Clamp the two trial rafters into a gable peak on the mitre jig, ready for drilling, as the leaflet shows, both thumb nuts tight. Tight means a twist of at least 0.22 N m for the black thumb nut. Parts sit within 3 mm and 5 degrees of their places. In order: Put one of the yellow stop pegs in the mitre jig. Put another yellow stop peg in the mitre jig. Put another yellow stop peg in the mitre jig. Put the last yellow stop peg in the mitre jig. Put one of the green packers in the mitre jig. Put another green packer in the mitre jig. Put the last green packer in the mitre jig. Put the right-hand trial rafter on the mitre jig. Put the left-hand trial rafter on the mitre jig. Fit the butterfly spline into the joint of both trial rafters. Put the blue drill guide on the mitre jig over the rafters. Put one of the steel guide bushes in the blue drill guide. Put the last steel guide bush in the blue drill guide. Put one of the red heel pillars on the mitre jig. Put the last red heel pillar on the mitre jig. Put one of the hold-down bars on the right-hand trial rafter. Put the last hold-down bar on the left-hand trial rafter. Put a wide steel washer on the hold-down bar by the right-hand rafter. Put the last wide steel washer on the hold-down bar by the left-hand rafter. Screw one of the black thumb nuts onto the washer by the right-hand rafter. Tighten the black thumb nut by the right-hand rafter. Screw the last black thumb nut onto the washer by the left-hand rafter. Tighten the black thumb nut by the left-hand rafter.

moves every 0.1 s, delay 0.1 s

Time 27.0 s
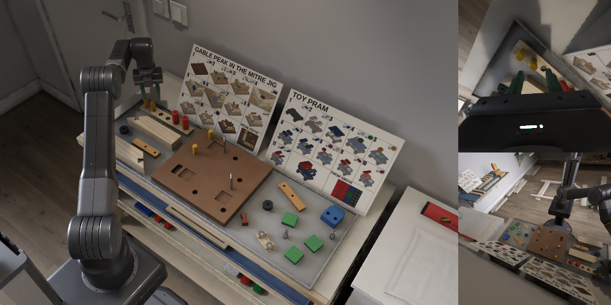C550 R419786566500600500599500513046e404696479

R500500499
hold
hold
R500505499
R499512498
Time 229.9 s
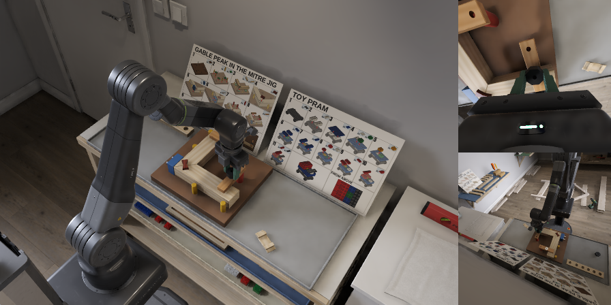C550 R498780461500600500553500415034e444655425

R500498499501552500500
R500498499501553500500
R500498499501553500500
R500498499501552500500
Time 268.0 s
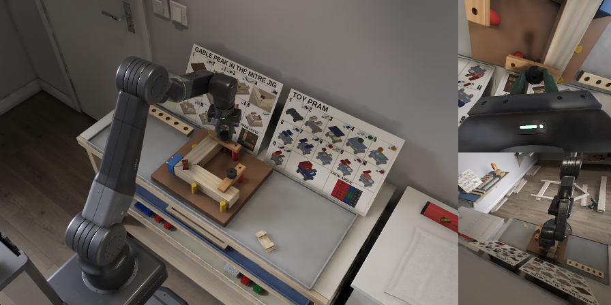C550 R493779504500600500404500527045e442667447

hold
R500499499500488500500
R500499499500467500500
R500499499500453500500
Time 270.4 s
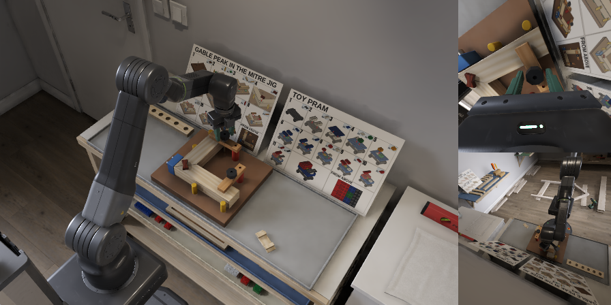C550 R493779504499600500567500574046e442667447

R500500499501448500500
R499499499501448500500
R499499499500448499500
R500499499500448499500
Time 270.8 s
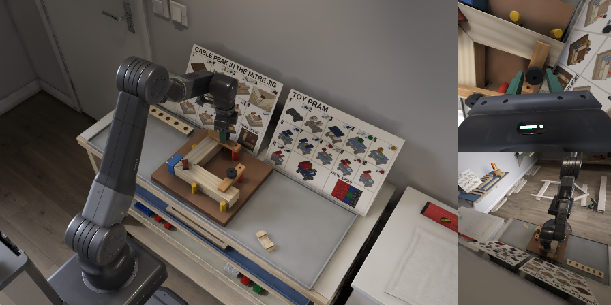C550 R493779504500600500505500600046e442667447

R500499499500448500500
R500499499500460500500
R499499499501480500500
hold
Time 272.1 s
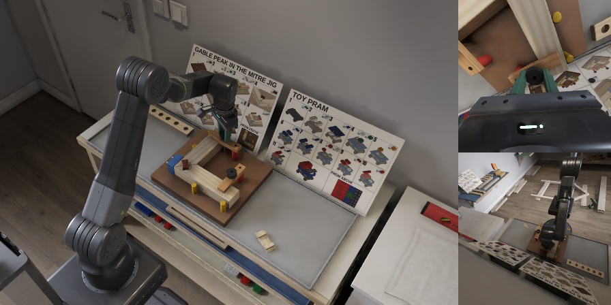C550 R493779504499600501453499588034e442667447

R500499500500547500500
R500499500500552500500
R500499499500553500500
R500499499500553500500
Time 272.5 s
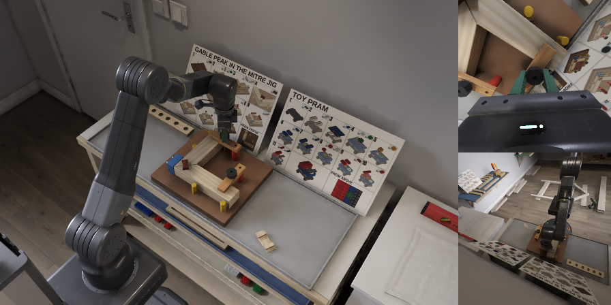C550 R493779504500600501519499598034e442667447

R500499499500552501500
R499499499500552501500
R499499499500552501500
R499499499500552501500
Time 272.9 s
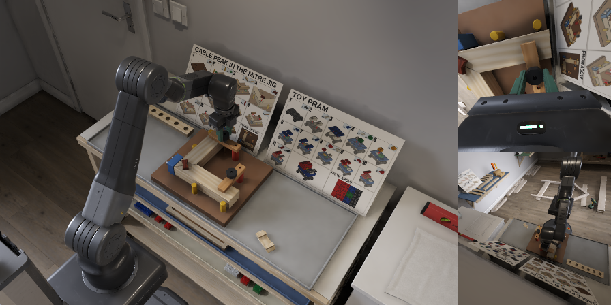C550 R493779504500600501583499555034e442667447

R499498499500552501500
R499498499500552501500
R499498499500552501500
R499498499500552501500
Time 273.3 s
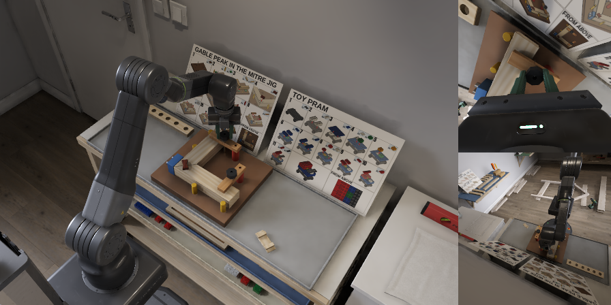C550 R493779504501600500598499481034e442667447

R499498499501552501500
R499498499501552501500
R498498499501552501500
R498498499501552501500
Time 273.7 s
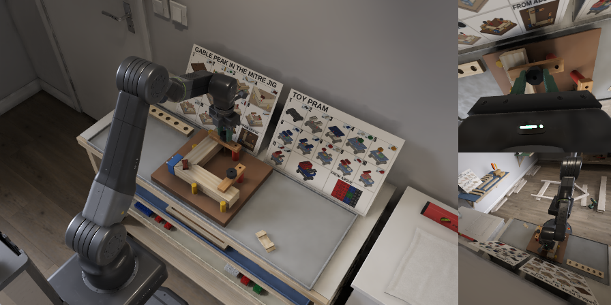C550 R493780504500600500556499417034e442667447

R498498499501552501500
R498498499501552501500
R498498499501553501500
R498498499501553500500
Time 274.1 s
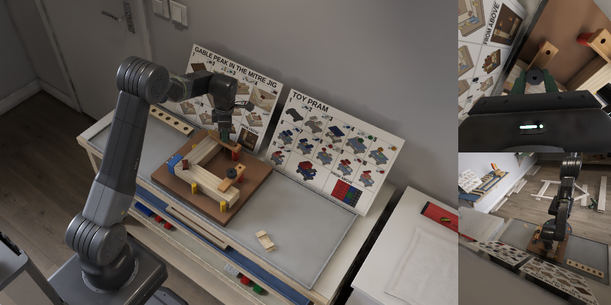C550 R493780504500600499471499404034e442667447

R498498500501552500500
R498498500501552500500
R498498500501552500500
R498498500501552500500
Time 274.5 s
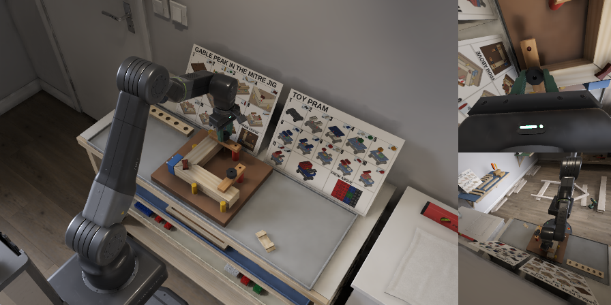C550 R493780504500600499417499444034e442667447

R499498500501552500500
R499498500501552500500
R499498500501540500500
R499498500501520500500
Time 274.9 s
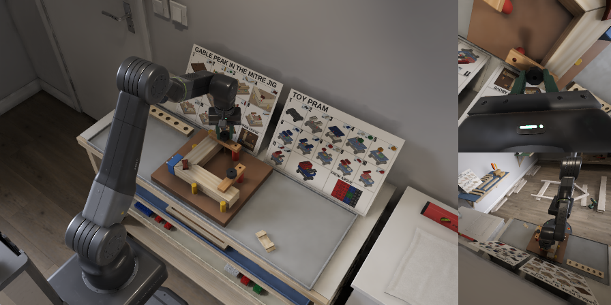C550 R493780503499600500401499517034e442667447

hold
hold
R499498500500499500512
hold
hold
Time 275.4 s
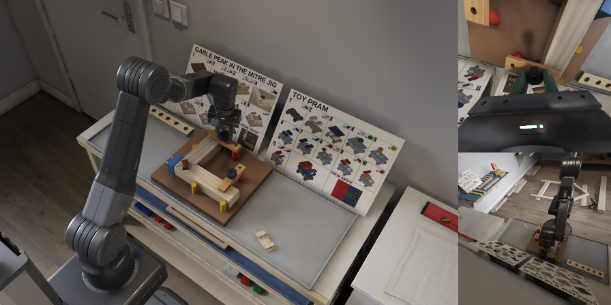C550 R493780503499600500404499527034e442667447

hold
R499499499501497500500
R500499499501478500500
R500499499500459499500
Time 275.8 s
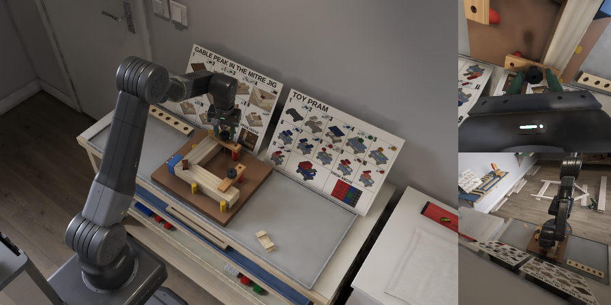C550 R492779504499600501402499521046e442667447

R500500499500450499500
R499500499500448500500
R500499499500448500500
R500499499500448500500
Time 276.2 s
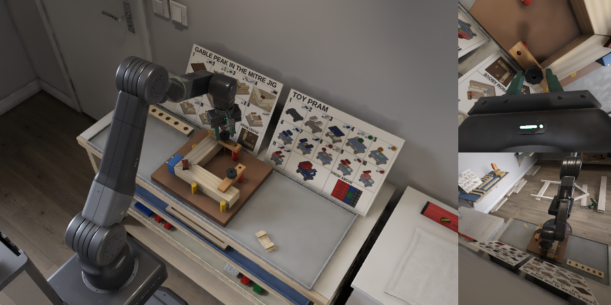C550 R492779504500600500414500449046e442667447

R500499499500448500500
R499499499500448500500
R499499499500448500500
R499499499501448500500
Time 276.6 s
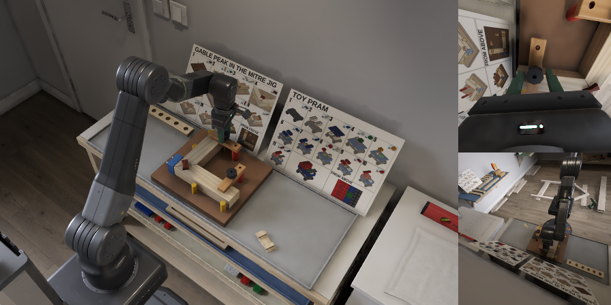C550 R493779504500600500476500403046e442667447

R500499500501448500500
R500499499500448499500
R500500499500448499500
R499499499500448500500
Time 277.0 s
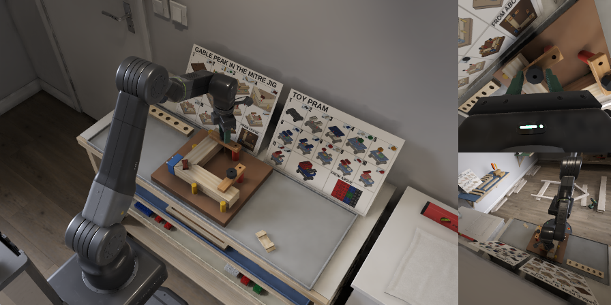C550 R493779504500600500551500414046e442667447

R500499499500448500500
R500499499500448500500
R500500499500448500500
R499499500500448499500
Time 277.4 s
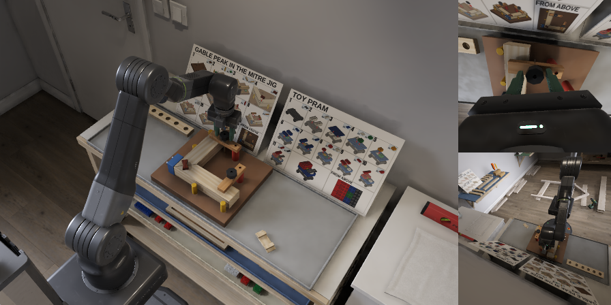C550 R493779504499600500597501476046e442667447

R499499499500448499500
R499499499500448500500
R500499499500448500500
R500499499500448500500
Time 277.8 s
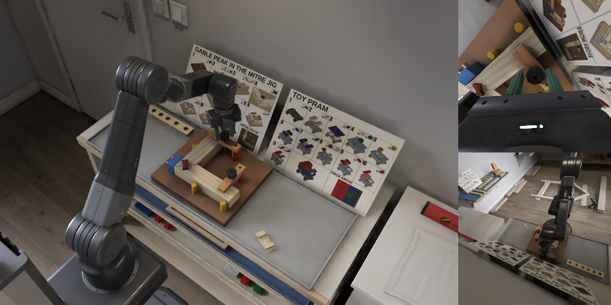C550 R492779504500600500586500551046e442667447

R500499499501448500500
R500500499501448500500
R499500499500448499500
R499499499500448499500
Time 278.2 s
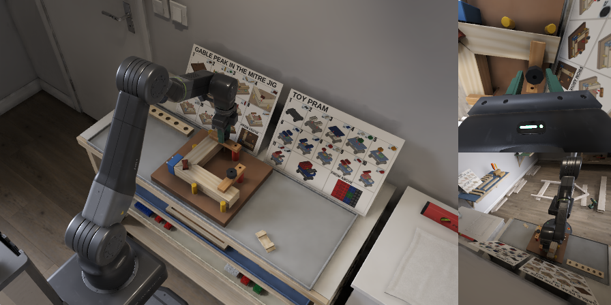C550 R493779504499600500525500597046e442667447

R499499500500448500500
R500499499500451500500
R500499499500469500500
hold
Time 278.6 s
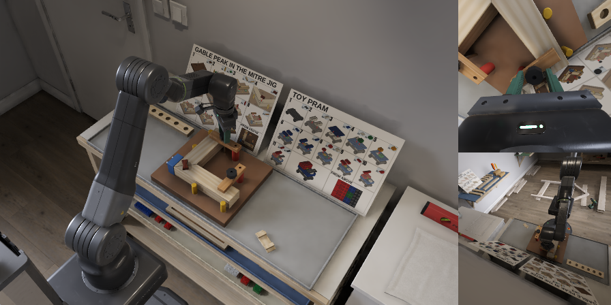C550 R493779504500600500454500589046e442667447

hold
R500500499501500500480
hold
hold
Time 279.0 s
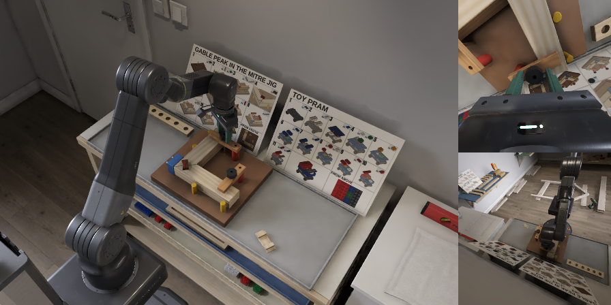C550 R493779504500600501450499587046e442667447

hold
hold
hold
R499499500500504500500
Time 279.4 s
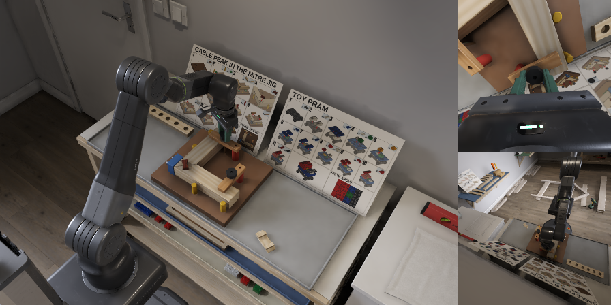C550 R493779504500600501450499587034e442667447

R499499500500522500500
R499499499500541500500
R499499499500550500500
R499499499500552500500
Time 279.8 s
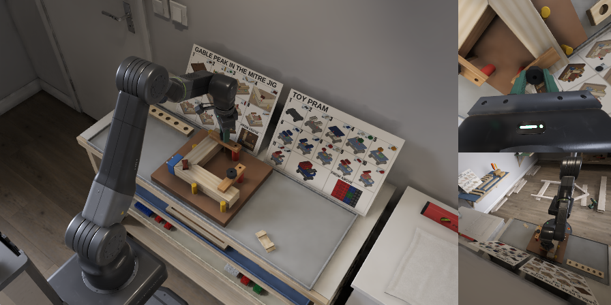C550 R493779504500600501499499600034e442667447

R499499499500552501500
R499499499500552501500
R499499499500553501500
R499499499500553501500
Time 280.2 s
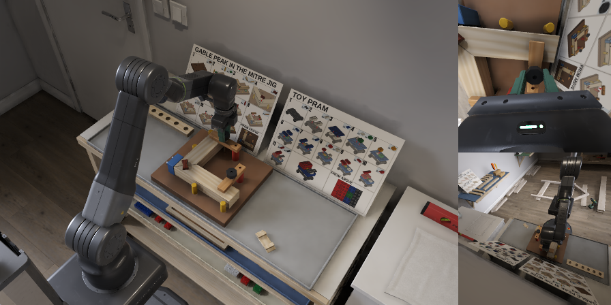C550 R493779504500600501563499578034e442667447

R499499499500552501500
R499499499500552501500
R499498499500552501500
R499498499500552501500
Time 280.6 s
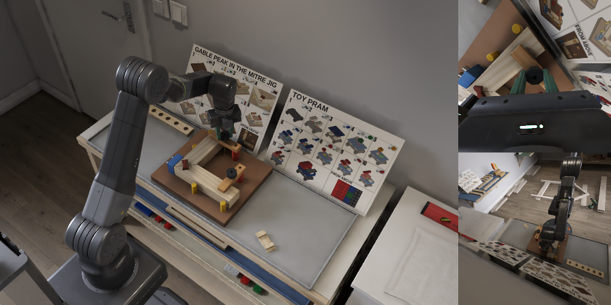C550 R493779504501600500599499510034e442667447

R499498499501552501500
R499498499501552501500
R499498499501552501500
R499498499501552501500
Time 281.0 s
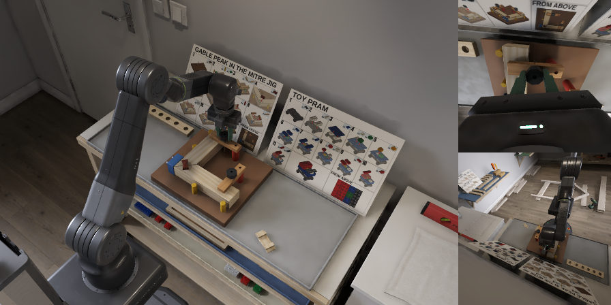C550 R493780504500600500578499437034e442667447

R499498499501553501500
R499498499501553501500
R498498499501552501500
R498498499501552500500
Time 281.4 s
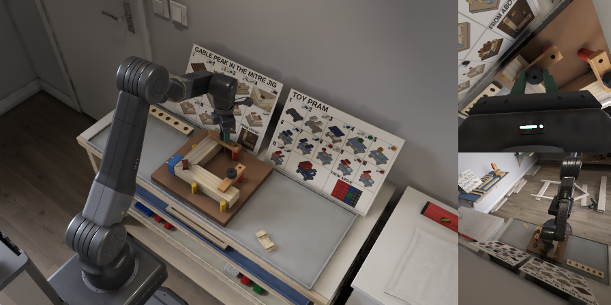C550 R493780504500600499510499401034e442667447

R499498499501552500500
R499498499501552500500
R499498500501552500500
R499498500501552500500
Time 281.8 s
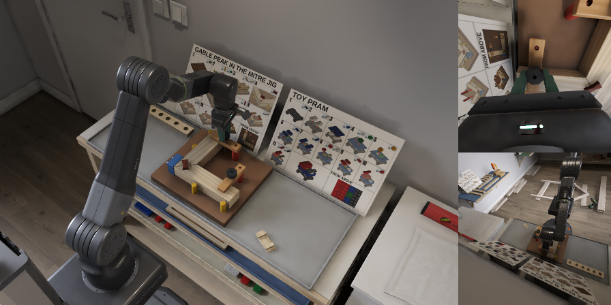C550 R493780504499600499437499422034e442667447

R499498500501553500500
R499498500501553500500
R499498500501552499500
R499498500500548499500
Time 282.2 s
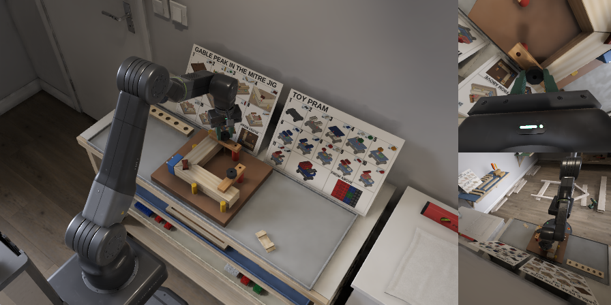C550 R493780504499600500400499490034e442667447

R499498500500530500500
R499498500500511499500
hold
hold
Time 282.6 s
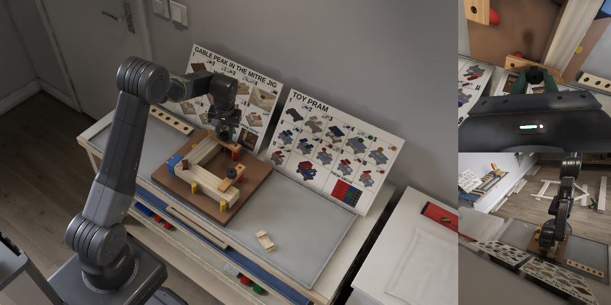C550 R493780504499600500404499527034e442667447

R499498500500500499512
hold
hold
hold
R500499499500496500500
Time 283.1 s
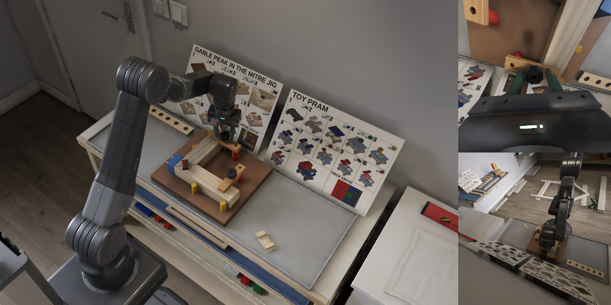C550 R492779504500600500404500527046e442667447

R500499499500478500500
R500499499500458500500
R499499499501449500500
R500500499501448500500
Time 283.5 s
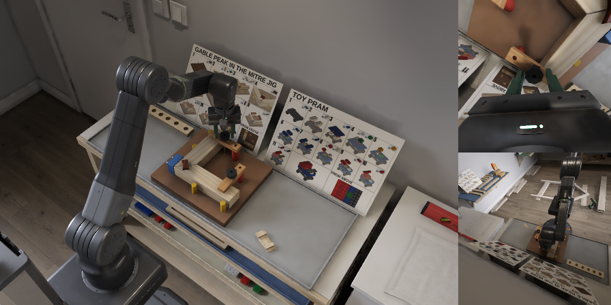C550 R492779504499600500403499475046e442667447

R500499499500448499500
R500499499500448499500
R499499499500448500500
R500499499500448500500
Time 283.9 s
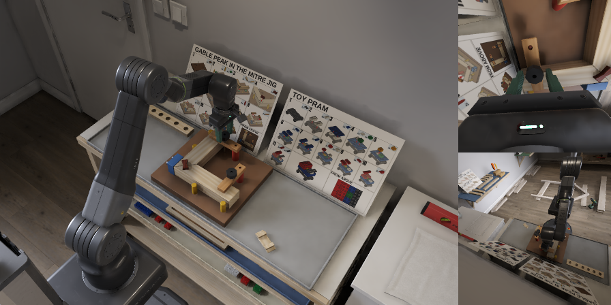C550 R493779504500600500457500410046e442667447

R500499499500448500500
R499499499500448500500
R499500499500448500500
R500500499500448500500
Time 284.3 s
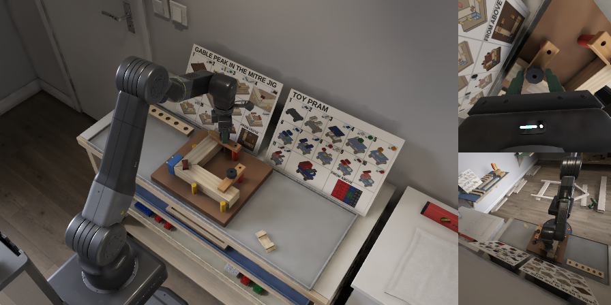C550 R492779504500600500524500403046e442667447

R500499499500448500500
R500499500500448500500
R499499500501448500500
R499499499500448500500
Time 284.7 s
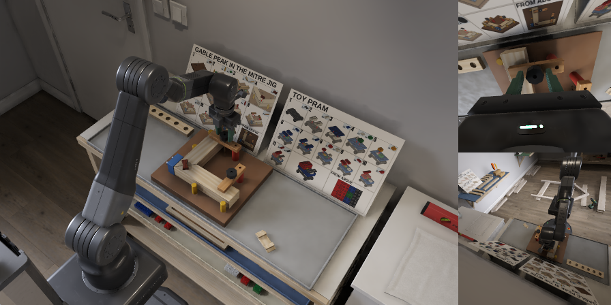C550 R493779504499600500586501449046e442667447

R500499498500448499500
R500499499500448499500
R499499499500448500500
R499499500500448500500
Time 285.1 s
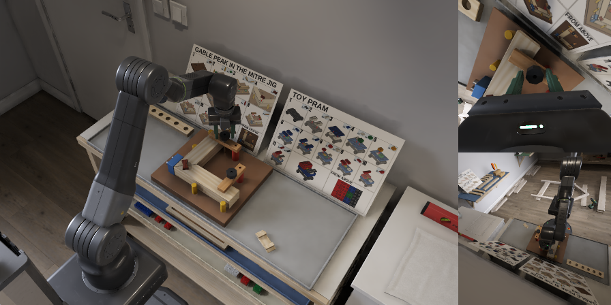C550 R492779504500600500597500524046e442667447

R500500499501448500500
R500500499501448500500
R500499499500448500500
R499499499500448499500
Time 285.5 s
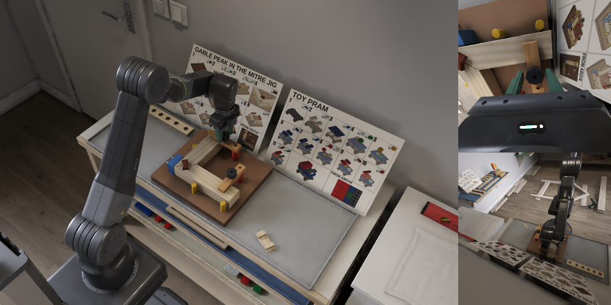C550 R493779504499600500551500586046e442667447

R499499499500448499500
R500499499500448500500
R500499500500448500500
R500499499501452500500
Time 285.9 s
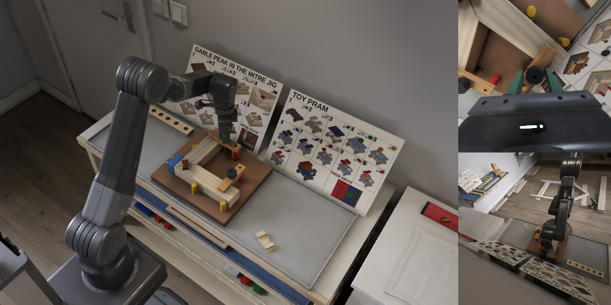C550 R493779504500600500476500597046e442667447

R499499499501470500500
R500499499500489500500
hold
R499500499500500500480
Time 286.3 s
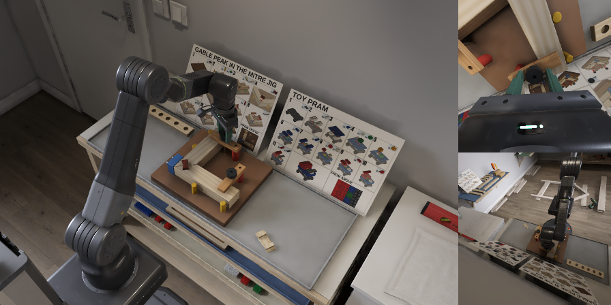C550 R493779504499600500450500587046e442667447

hold
hold
hold
R500499500
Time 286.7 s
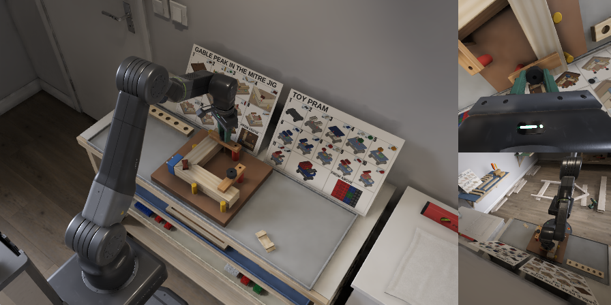C550 R492779504500600500450500587035e442667447

hold
R500499500500504500500
R500499500500522500500
R500499500500541500500
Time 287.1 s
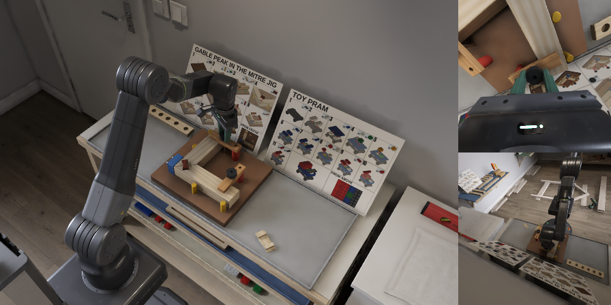C550 R492779504499600500463500593034e442667447

R500499500500551500500
R500499500500553500500
R500499499500553500500
R500499499500552500500
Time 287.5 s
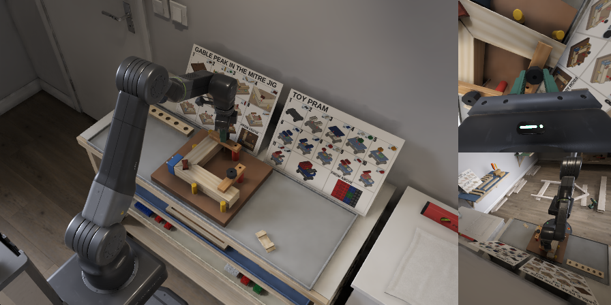C550 R492779504500600500538500592034e442667447

R500499499500552500500
R500499499500552500500
R500499499500552500500
R499499499500552501500
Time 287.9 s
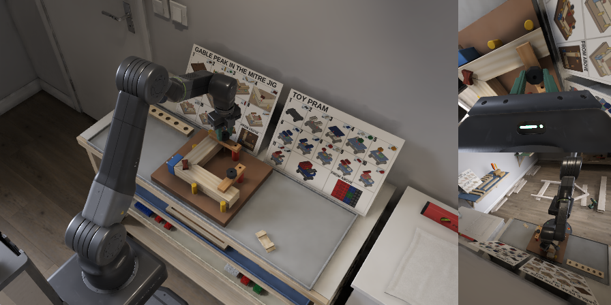C550 R493779504500600500592500539034e442667447

R499498498500552501500
R499498498500552501500
R499498498500553501500
R499498498500553501500
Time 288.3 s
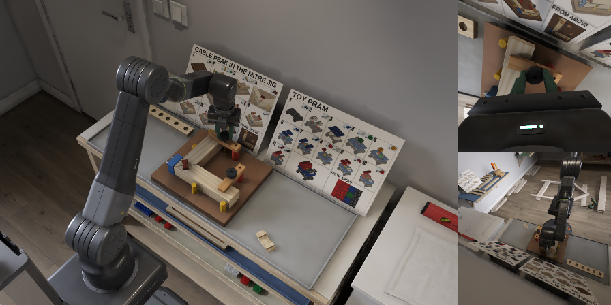C550 R493779504500600500592500462034e442667447

R499498498500552501500
R498498499500552501500
R498498499500552501500
R498498499501552501500
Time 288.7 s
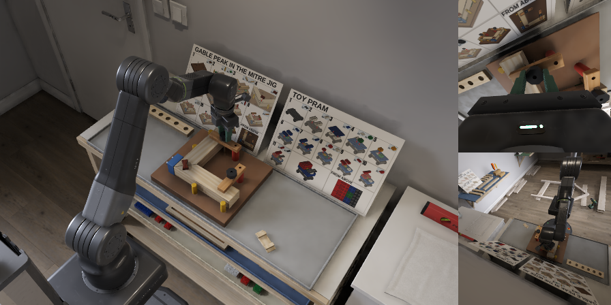C550 R493780504500600500539500408034e442667447

R498498499501552501500
R498498499501552501500
R498498499501553501500
R498498499501553501500
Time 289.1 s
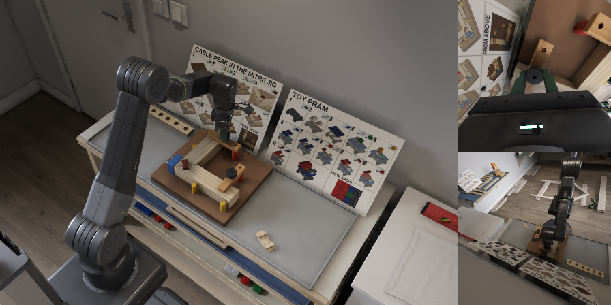C550 R493780504500600500462500408034e442667447

R498498500501552501500
R498498500501552500500
R498498500501552500500
R498498500501552500500
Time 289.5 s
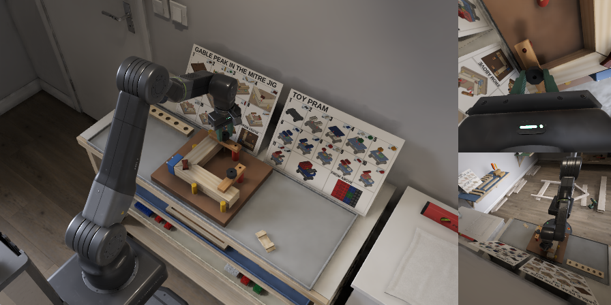C550 R493780503500600500408500462034e442667447

R499498500501552500500
R499498500501549500500
R499498500501531500500
hold
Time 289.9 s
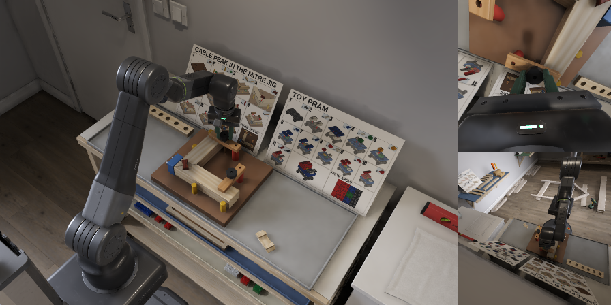C550 R493780503500600500403500525034e442667447

hold
hold
R499498500501500500512
hold
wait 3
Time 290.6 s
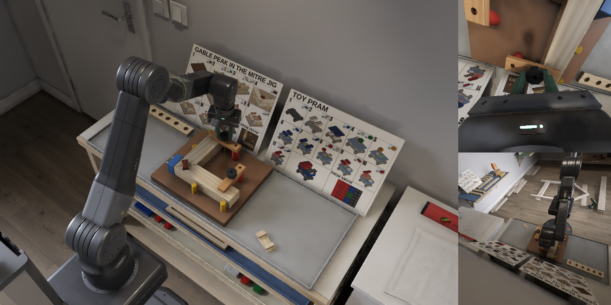C550 R493779504500600500404500527046e442667447

hold
R500499499500488500500
R500499499500467500500
R500500499500453500500
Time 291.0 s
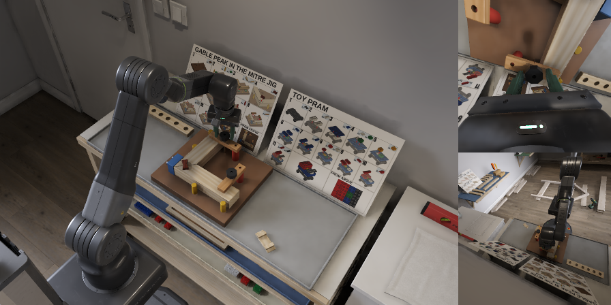C550 R493779504499600500401499513046e442667447

R499500499500449500500
R499499499501448499500
R499499499501448500500
R500499499500448500500
